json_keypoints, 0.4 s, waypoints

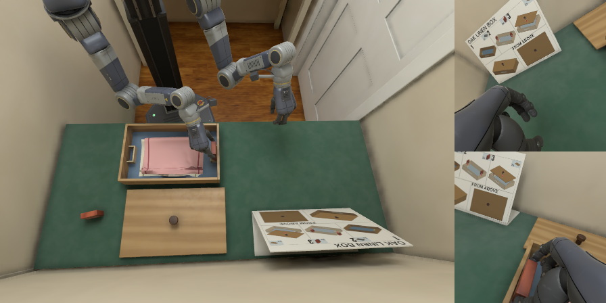R 539 102 896, 24 39 -89, 95 -29 13, 36, tips 15 11 125, 16 81 125, 6 45 63, -10 43 56, -22 42 50. L 508 370 972, 0 0 -100, -100 0 0, 30, tips 15 -24 124, 24 -69 126, 6 -69 125, -10 -40 66, -21 -39 59. Base. Camera 831 24 1735, -30 15 -94, 32 95 5
{"right": {"points": [510.0, 55.7, 1002.3, 512.3, 110.5, 892.0, 565.7, 94.2, 899.3], "thumb": [15.4, 11.5, 124.5], "index": [15.5, 80.5, 125.4], "middle": [6.3, 44.9, 62.6], "ring": [-10.0, 42.7, 55.8], "little": [-22.0, 42.0, 50.5]}, "left": {"points": [507.5, 370.5, 1092.5, 482.5, 370.2, 972.5, 532.8, 370.3, 972.5], "thumb": [15.0, -24.0, 124.4], "index": [23.7, -69.3, 125.8], "middle": [6.2, -69.4, 125.5], "ring": [-9.6, -40.1, 65.9], "little": [-21.5, -39.1, 59.5]}, "base": [0.0, 0.0, 0.000]}

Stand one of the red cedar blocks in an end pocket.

{"right": {"points": [507.8, 52.1, 997.1, 519.6, 109.0, 890.2, 558.3, 96.9, 895.8], "thumb": [17.1, 34.4, 121.3], "index": [17.5, 57.8, 121.4], "middle": [6.3, 44.9, 62.5], "ring": [-10.1, 42.9, 55.7], "little": [-21.6, 42.0, 50.4]}, "left": {"points": [507.7, 370.7, 1092.4, 482.5, 370.4, 972.4, 533.1, 370.5, 972.4], "thumb": [15.3, -24.0, 124.0], "index": [23.6, -69.6, 126.2], "middle": [5.9, -69.3, 125.2], "ring": [-9.7, -40.5, 65.6], "little": [-21.0, -39.1, 59.2]}, "base": [0.0, 0.2, 0.000]}
